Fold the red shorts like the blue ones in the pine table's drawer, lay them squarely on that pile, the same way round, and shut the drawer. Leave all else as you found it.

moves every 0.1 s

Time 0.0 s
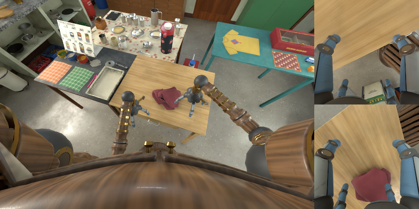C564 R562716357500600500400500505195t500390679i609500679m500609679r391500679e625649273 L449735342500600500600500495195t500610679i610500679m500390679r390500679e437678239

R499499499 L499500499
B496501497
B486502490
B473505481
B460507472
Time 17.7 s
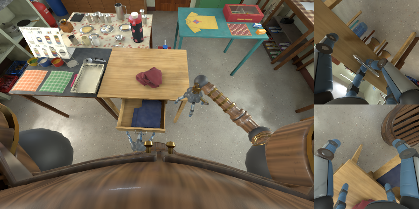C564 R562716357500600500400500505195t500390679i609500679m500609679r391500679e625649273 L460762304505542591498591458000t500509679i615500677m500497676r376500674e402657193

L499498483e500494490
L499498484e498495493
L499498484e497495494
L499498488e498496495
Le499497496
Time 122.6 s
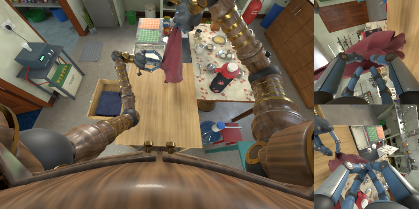C564 R526594414485571569590481539005t500490675i512497676m503515674r490500675e613604330 L500659410595528510481583448037t500528679i529500679m500472679r471500679e457661303

L508501498
L508502498
L508502498
L507501498
L507501497
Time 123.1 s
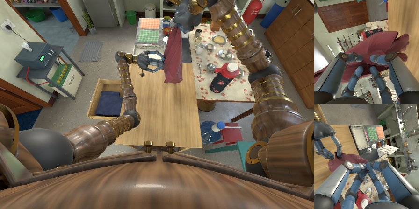C564 R526594414485571569590481539005t500490675i512497676m503515674r490500675e613604330 L505660410595528511481583448037t500528679i529500679m500472679r471500679e458661302

L507502497
L507502496
L506501496
L503500497
hold
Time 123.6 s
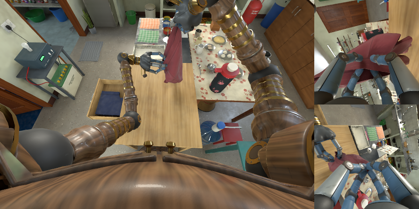C564 R526594415485571569590481539005t500490675i512497676m503515674r490500675e613604330 L509662409595528511481583448037t500528679i529500679m500472679r471500679e459662300

hold
L500500499t500496500i498500500m500503500r503500500
L500501499t500497499i497500499m500503499r504500499
L500502499t500491495i487500494m500513494r513500494
L500502498t500495500i496500500m500504500r504500500
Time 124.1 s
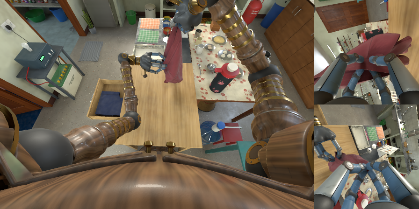C564 R526594415485571569590481539005t500490675i512497676m503515674r490500675e613604330 L509662409595528511481583448027t500524678i524500677m500476677r476500677e459662300

Lt500498502r502500502
Lt500500502i501500503m500499503r499500503
Lt500497500i498500501m500503501r504500501
L499499499t500495500i496500501m500504501r506500500
Lt500495500i495500500m500505500r506500500
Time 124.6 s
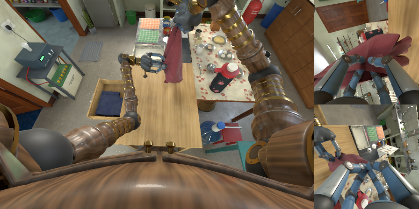C564 R526594415485571569590481539005t500490675i512497676m503515674r490500675e613604330 L509663409595528511481583448017t500518679i521500679m500481679r482500679e459663300

Lt500495500i495500500m500506500r506500500
Lt500495500i494500500m500506500r506500500
Lt500495500i494500500m500506500r506500500
Lt500494500i494500500m500507500r507500499
Lt500493499i493500499m500507499r509501499
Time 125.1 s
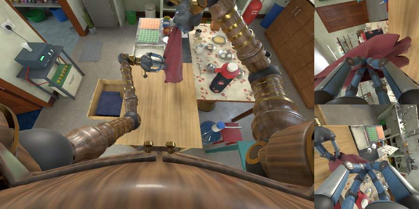C564 R526594415485571569590481539005t500490675i512497676m503515674r490500675e613604330 L509663409595528511481583448007t500513680i515501680m500487681r486499681e459662300

Lt500492499i492499499m500509500r505501498
Lt500496498i490499499m500511499
Lt500490495i489499494m501512493r516502495
Lt500483490i477499485m501525484r529503488
Lt500476485i468498476m501534475r540502478
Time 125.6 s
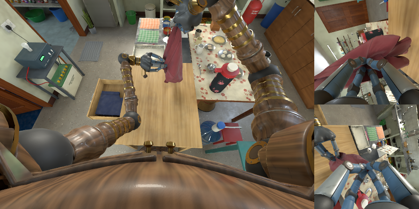C564 R526594415485571569590481539005t500490675i512497676m503515674r490500675e613604330 L509663409595528511481583448001t500510681i512502681m499489682r488498684e459662300

Lt500474484i466498476m501537474r543502474
Lt500475484r542502473
Lr542502473
hold
hold
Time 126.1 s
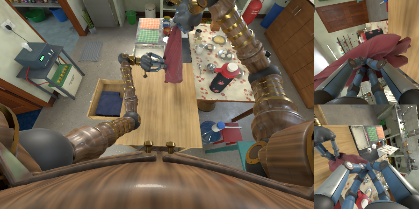C564 R526594415485571569590481539005t500490675i512497676m503515674r490500675e613604330 L509663409595528511481583448001t500510680i512502681m499489682r488498684e459662300

hold
hold
hold
hold
hold
hold
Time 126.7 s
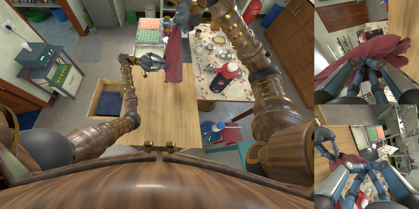C564 R526594415485571569590481539005t500490675i512497676m503515674r490500675e613604330 L509663409595528511481583448001t500510680i512502681m499489682r488498684e459662300

hold
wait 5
R501498498500500501500 L496496499502500501500
R503497498 L492493499504500503500
R504497497501500502500 L490491499505500504500
R504497497 L490491499505500504500
